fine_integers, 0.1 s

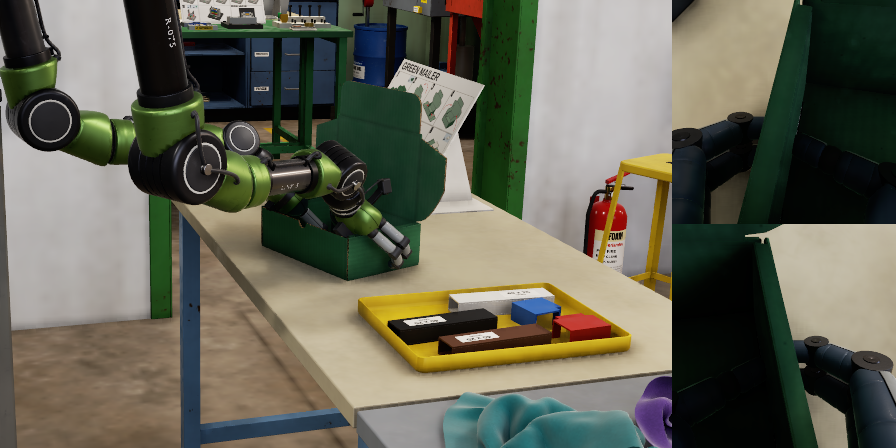R 627 -131 817, 62 -27 -73, -14 -96 24, 3, tips 0 -19 127, 12 1 131, -12 0 131. L 628 125 809, 64 20 -75, 13 -98 -15, 4, tips 0 13 126, 12 -8 129, -12 -8 129. Base. Camera -621 -1474 1384, 61 74 -26, 78 -63 3
62709,-13106,81744,26914,-805,9825,312,0,-1943,12657,1151,126,13125,-1152,32,13062,62778,12529,80941,-27681,-1071,-10195,371,0,1276,12647,1152,-801,12931,-1152,-809,12907,0,0,0

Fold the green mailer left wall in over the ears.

62728,-13365,81697,26929,-804,9830,0,0,-806,12118,1152,-818,12490,-1151,-1008,12316,62862,12488,80866,-27571,-1105,-10295,0,0,377,12188,1152,-1,12431,-1151,-26,12447,-1,3,0
